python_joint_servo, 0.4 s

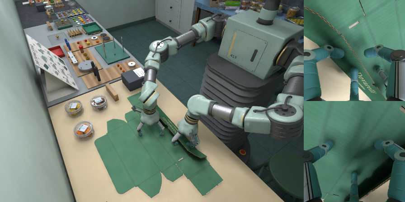R joints 80 15 -96 64 -123 94 26, 589 -89 16, 0 0 -100, -100 7 0, 101, tips 0 -58 146, 50 26 145, -53 29 146. L joints 89 22 -109 100 -132 81 58, 526 74 41, 24 -1 -97, 97 -4 24, 46, tips 0 31 133, 28 -16 131, -27 -16 130. Torso joints 331. Base. Camera 898 381 805, -40 -58 -72, -81 58 -2
right.servo_j([1.395, 0.255, -1.670, 1.112, -2.145, 1.637, 0.451])
right.gripper.move(0.101)
right.move_thumb(0.000, -0.058, 0.146)
right.move_index(0.050, 0.026, 0.145)
right.move_middle(-0.053, 0.029, 0.146)
left.servo_j([1.552, 0.387, -1.894, 1.739, -2.301, 1.415, 1.004])
left.gripper.move(0.046)
left.move_thumb(0.000, 0.031, 0.133)
left.move_index(0.028, -0.016, 0.131)
left.move_middle(-0.027, -0.016, 0.130)
torso.move(0.331)
base.move(0.000, 0.000, 0.000)

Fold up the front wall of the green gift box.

right.servo_j([1.366, 0.245, -1.675, 1.086, -2.145, 1.618, 0.442])
right.gripper.move(0.100)
right.move_thumb(0.000, -0.057, 0.147)
right.move_index(0.048, 0.028, 0.147)
right.move_middle(-0.051, 0.029, 0.147)
left.servo_j([1.535, 0.378, -1.898, 1.706, -2.307, 1.398, 0.995])
left.gripper.move(0.044)
left.move_index(0.026, -0.012, 0.134)
left.move_middle(-0.028, -0.012, 0.134)
torso.move(0.330)
